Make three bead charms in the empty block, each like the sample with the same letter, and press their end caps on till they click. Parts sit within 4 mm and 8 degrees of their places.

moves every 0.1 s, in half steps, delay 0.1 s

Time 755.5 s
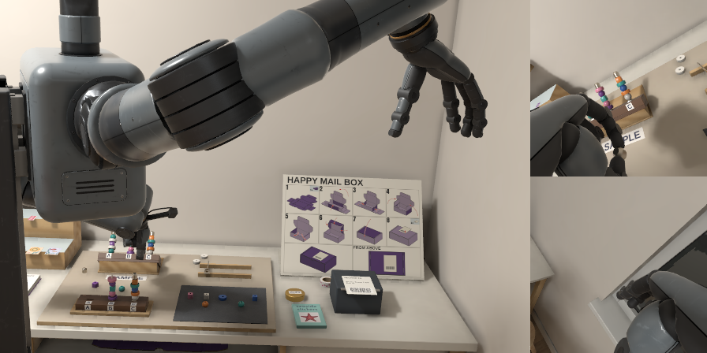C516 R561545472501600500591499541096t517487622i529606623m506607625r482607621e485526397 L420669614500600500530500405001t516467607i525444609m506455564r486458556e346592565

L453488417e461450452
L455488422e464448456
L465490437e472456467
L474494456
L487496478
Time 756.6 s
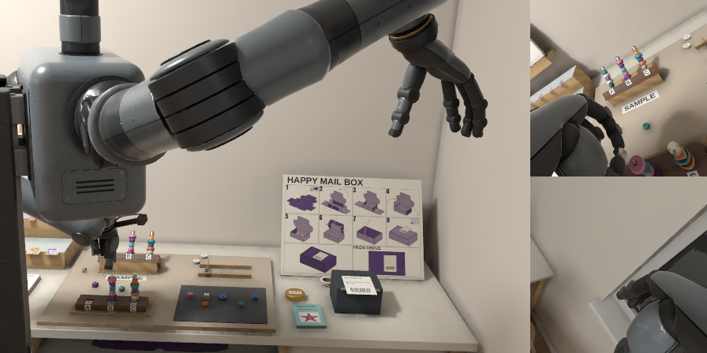C516 R561545472501600500591499541096t517487622i529606623m506607625r482607621e485526397 L410666594500600500530500405001t516467607i525444609m506455563r486457556e337580554

L501522498
L503526499
L502522501
L500516500
L500514500
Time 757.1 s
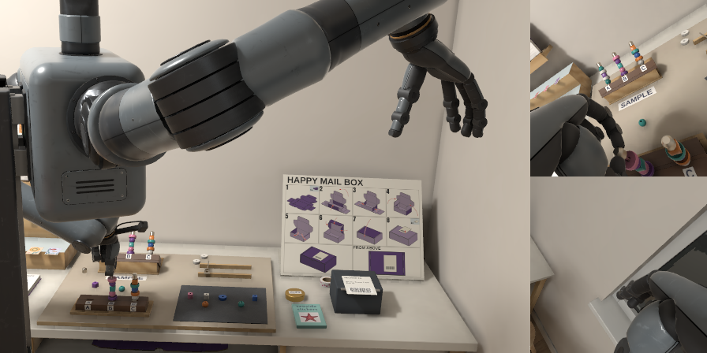C516 R561545472501600500591499541096t517487622i529606623m506607625r482607621e485526397 L410671594500600500530500405001t516467607i525444609m506455563r486457556e339583554

L500510500
hold
hold
hold
L500502500t502497499i500503498
Lt500501500i500501500
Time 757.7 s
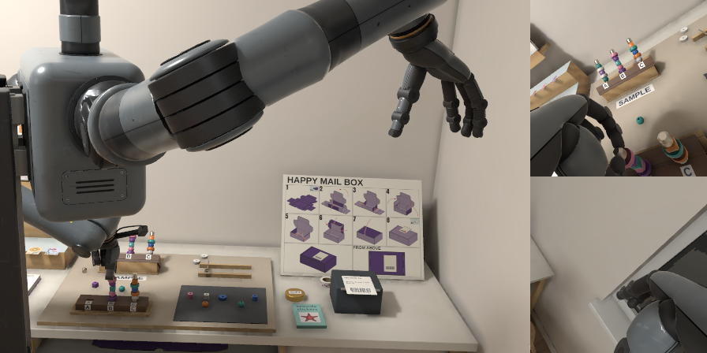C516 R561545472501600500591499541096t517487622i529606623m506607625r482607621e485526397 L410673594500600500530500405001t517467607i525444609m506455563r486457556e340583554

L500502500i500499500
Lt499502500i500498500
Lt500502500i500497500
Lt500503500i500497500
Lt500503500i500496500m500500501r500500501
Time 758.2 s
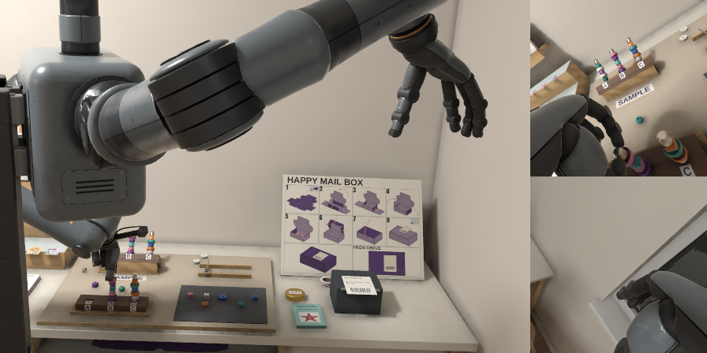C516 R561545472501600500591499541096t517487622i529606623m506607625r482607621e485526397 L410673594500600500530500405006t516470607i525441609m506455563r486457556e340583554

Lt501500500i500496500m500501505r500501505
L498496499t501497500i500504499m500501511r500502511
L499482497t501495500
L498470495t500495500e491484501
L500478496t500496500i499505500e492488503
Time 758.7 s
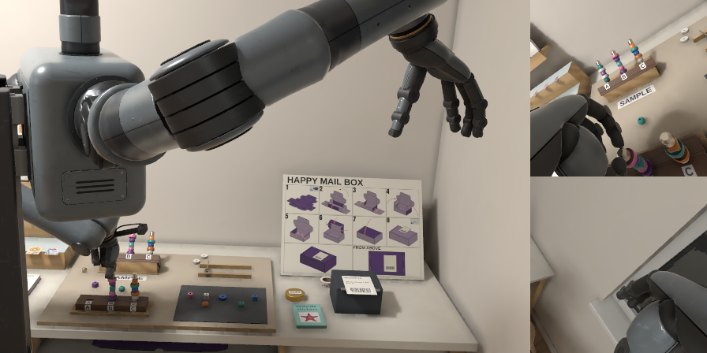C516 R561545472501600500591499541096t517487622i529606623m506607625r482607621e485526397 L410669593500600500530500405001t517467607i525443608m506456574r487459567e338581554

hold
Lt500497500i499504500
Lt500497500i500504500
Lt500496500
L500502500t500496500
